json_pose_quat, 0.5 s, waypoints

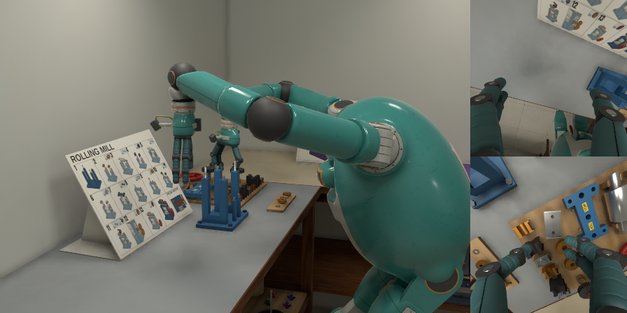R 477 -261 912, 8 -3 -100, 77 -63 8, 50, tips 0 -35 145, 12 32 147, -12 32 147. L 536 230 1029, 0 0 -100, 0 -100 0, 126, tips 0 75 145, 12 -74 147, -12 -74 147. Base. Camera 313 1592 1369, 7 -97 -22, -100 -7 -1
{"right": {"position": [0.477, -0.261, 0.912], "rotation": [0.031, 0.901, 0.431, 0.032], "gripper": 0.050, "thumb": [0.000, -0.035, 0.145], "index": [0.012, 0.032, 0.147], "middle": [-0.012, 0.032, 0.147]}, "left": {"position": [0.536, 0.230, 1.029], "rotation": [0.000, -1.000, 0.000, 0.000], "gripper": 0.126, "thumb": [0.000, 0.075, 0.145], "index": [0.012, -0.074, 0.147], "middle": [-0.012, -0.074, 0.147]}, "base": [0.000, 0.000, 0.000]}

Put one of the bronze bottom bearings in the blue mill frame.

{"right": {"position": [0.449, -0.216, 0.867], "rotation": [0.002, 0.791, 0.612, 0.000], "thumb": [0.000, -0.034, 0.145]}}
